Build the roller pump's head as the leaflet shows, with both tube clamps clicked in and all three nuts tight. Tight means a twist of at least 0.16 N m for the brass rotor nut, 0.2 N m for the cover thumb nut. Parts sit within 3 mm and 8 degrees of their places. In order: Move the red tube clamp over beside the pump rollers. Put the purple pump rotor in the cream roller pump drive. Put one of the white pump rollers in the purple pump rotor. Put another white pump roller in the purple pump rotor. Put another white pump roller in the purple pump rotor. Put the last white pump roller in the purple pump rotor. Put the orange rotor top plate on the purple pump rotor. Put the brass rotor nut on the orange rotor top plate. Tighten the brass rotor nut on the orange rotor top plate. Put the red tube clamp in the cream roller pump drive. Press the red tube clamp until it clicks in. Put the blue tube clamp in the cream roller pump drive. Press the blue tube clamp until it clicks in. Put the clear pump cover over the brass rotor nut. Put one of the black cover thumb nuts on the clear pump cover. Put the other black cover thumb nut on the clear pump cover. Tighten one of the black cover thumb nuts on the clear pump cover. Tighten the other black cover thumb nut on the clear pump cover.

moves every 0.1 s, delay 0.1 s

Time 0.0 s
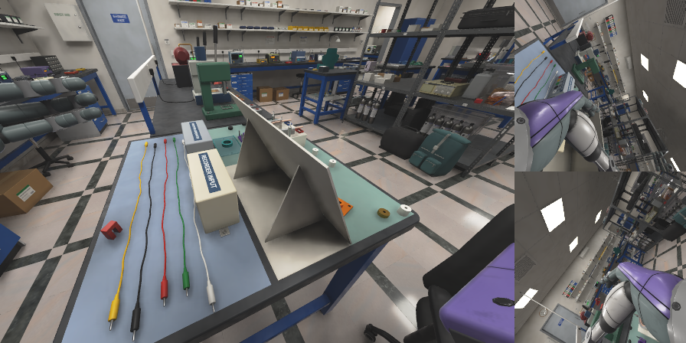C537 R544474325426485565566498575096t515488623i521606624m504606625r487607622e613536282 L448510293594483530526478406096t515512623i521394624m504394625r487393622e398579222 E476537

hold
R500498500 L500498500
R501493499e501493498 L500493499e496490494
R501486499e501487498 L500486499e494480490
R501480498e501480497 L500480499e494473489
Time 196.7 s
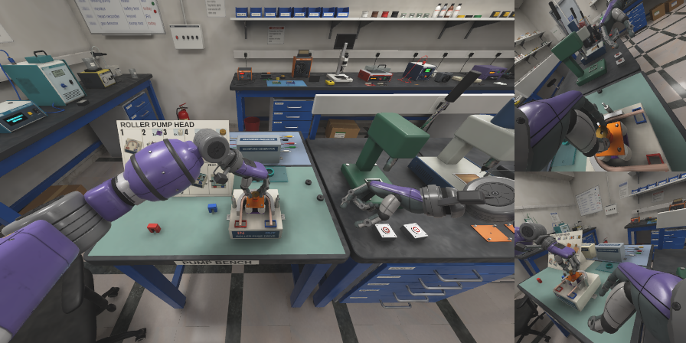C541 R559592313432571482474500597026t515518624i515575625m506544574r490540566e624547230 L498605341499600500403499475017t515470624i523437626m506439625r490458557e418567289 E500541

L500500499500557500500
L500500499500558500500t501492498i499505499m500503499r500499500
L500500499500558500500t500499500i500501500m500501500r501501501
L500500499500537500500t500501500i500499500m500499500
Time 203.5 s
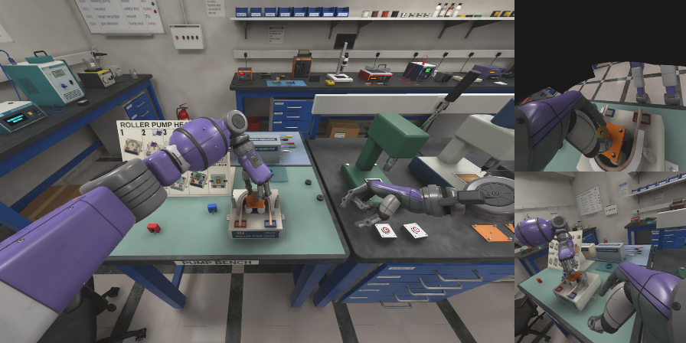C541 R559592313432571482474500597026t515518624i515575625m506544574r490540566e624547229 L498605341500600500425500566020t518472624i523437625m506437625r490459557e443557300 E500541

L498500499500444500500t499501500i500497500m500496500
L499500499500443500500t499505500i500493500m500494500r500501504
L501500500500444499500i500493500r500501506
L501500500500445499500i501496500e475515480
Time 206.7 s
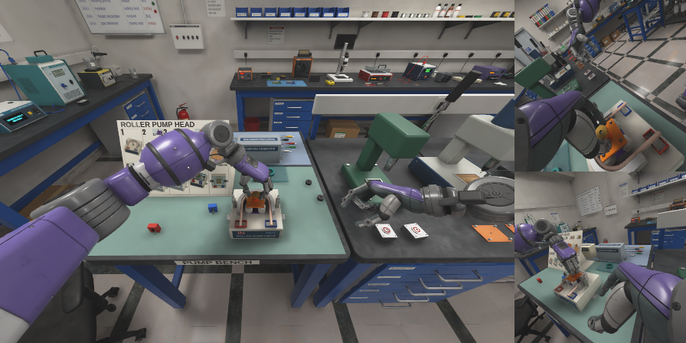C541 R559591313432571482474500597026t515518624i515575625m506544574r490540566e625547229 L498605341499600500400499503027t517475624i524433625m506432625r490460562e426564294 E500541

L500500499501445499500m500498500r500500503e482516482
L500499500501445499500
L501499500500444499500
L501500501500443499500t500498500i500501500m500503500r500500501
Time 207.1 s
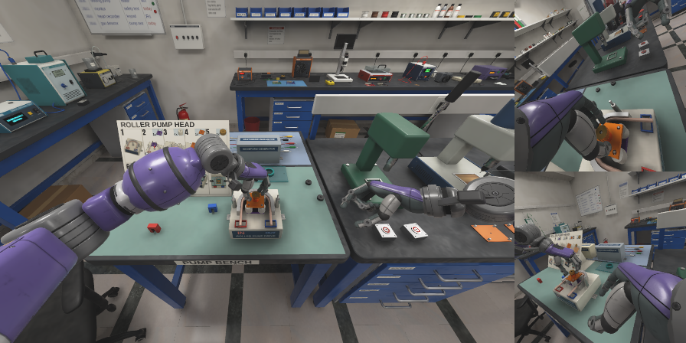C541 R559591313432571482474500597026t515518624i515575625m506544574r490540566e625547230 L498605341499600500427500432032t515476624i524429625m506429625r490460565e417570287 E500541

L501500501500442500500t500496500i500503500m500505500
L500500501500443500500
L500500500500442501500t499497500i500503500m500505500
L500501500500445501500t499497500i500503500m500505500e549506510
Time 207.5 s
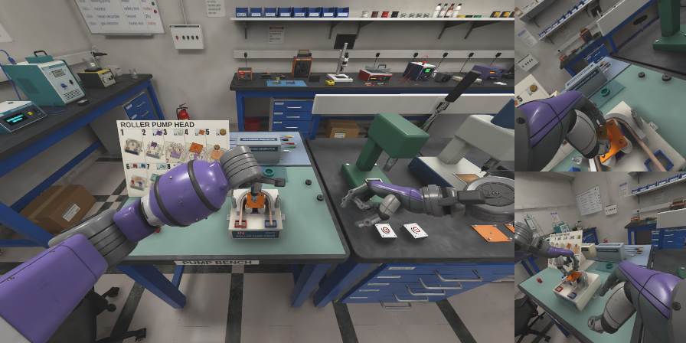C541 R559591313432571482474500597026t515518624i515575625m506544574r490540566e625547230 L498605341501600500500500400026t515473624i524432625m506434625r490460566e428576288 E500541

L501500499500465501500t500502500m500505500
Li500503501m501500500
Li500503500m500500499
Li500504500
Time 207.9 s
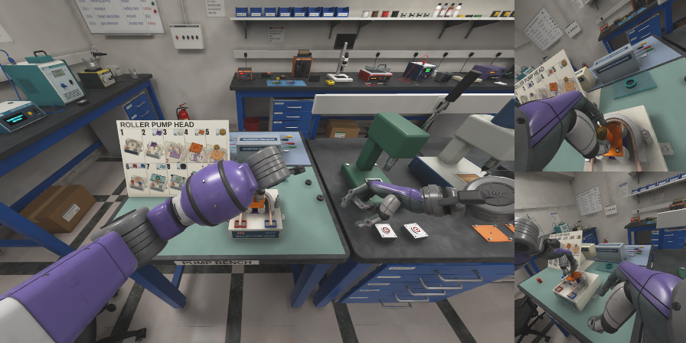C541 R559591313432571482474500597026t515518624i515575625m506544574r490540566e625547229 L499605341500600501540500408024t515475624i524435625m507436626r490460566e441578290 E500541

Li500505500
Lt500495499i499502499m500503499
Lt501484496i498507497m500508497r500500498
Lt502474492i498512496m500513495r500500497
